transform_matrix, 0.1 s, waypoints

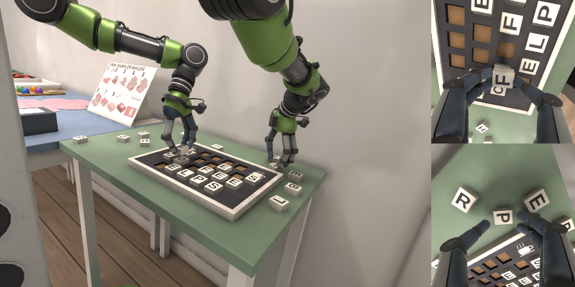R 523 -141 42, 0 -1 -100, -39 -92 1, 44, tips 0 -31 146, 12 30 146, -12 30 147. L 287 36 70, 10 -6 -99, -97 -22 -8, 32, tips 0 24 145, 12 -24 146, -12 -24 146. Base. Camera -89 -453 296, 69 65 -32, 71 -70 9
right matrix: 0.919 -0.394 -0.005 0.523 -0.394 -0.919 -0.013 -0.141 0.001 0.014 -1.000 0.042; gripper: 0.044; thumb: 0.000 -0.031 0.146; index: 0.012 0.030 0.146; middle: -0.012 0.030 0.147
left matrix: 0.211 -0.973 0.095 0.287 -0.975 -0.216 -0.056 0.036 0.075 -0.081 -0.994 0.070; gripper: 0.032; thumb: 0.000 0.024 0.145; index: 0.012 -0.024 0.146; middle: -0.012 -0.024 0.146
base: 0.000 0.000 0.000

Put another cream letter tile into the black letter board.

right matrix: 0.919 -0.394 -0.005 0.522 -0.394 -0.919 -0.012 -0.141 0.000 0.013 -1.000 0.042; thumb: 0.000 -0.031 0.145
left matrix: 0.149 -0.983 0.109 0.296 -0.984 -0.159 -0.082 0.002 0.097 -0.095 -0.991 0.062; gripper: 0.016; thumb: 0.000 0.016 0.143; index: 0.012 -0.018 0.144; middle: -0.012 -0.018 0.144
